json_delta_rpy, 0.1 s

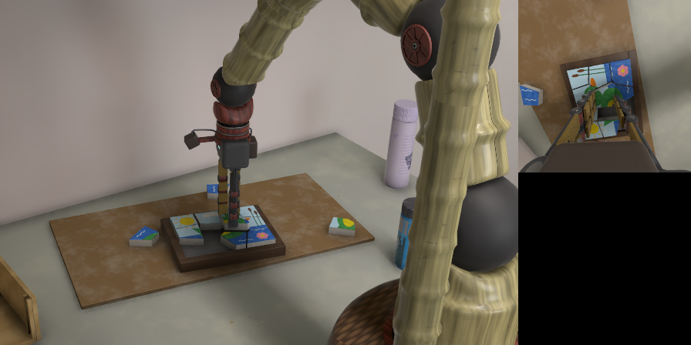R 628 -114 80, 1 -1 -100, -86 51 -1, 38. Camera -343 728 851, 64 -61 -47, -67 -74 4

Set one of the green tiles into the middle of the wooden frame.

{"arm": {"position": {"x": 0.0, "y": 0.3, "z": -2.1}, "grip": 0.24}}
